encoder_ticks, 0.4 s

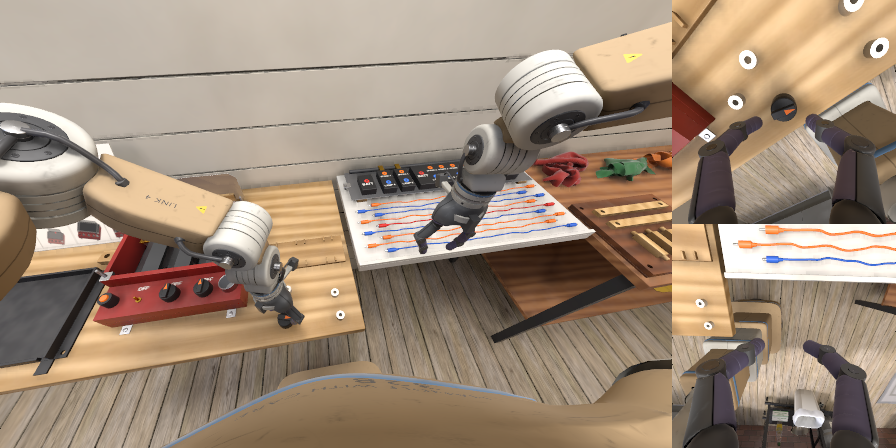R joints 125 37 -126 125 -64 15 -97, 327 -272 1049, -1 1 -100, -1 -100 -1, 45, tips 0 -31 146, 0 30 146. L joints 97 -1 -124 107 -55 -3 -111, 289 89 901, -1 0 -100, -59 -81 1, 51, tips 0 34 146, 0 -33 146. Torso joints 591. Base. Camera 93 -13 1456, 63 -10 -77, -15 -99 0
3472,2474,613,3467,1324,2219,939,45,0,-31,146,0,30,146,3148,2040,639,3269,1417,2010,784,51,0,34,146,0,-33,146,591,0,0,2048

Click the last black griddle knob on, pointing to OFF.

3472,2474,613,3467,1324,2219,939,45,0,-31,146,0,30,147,3091,2021,598,3213,1446,1976,722,51,0,34,146,0,-34,146,591,0,0,2048
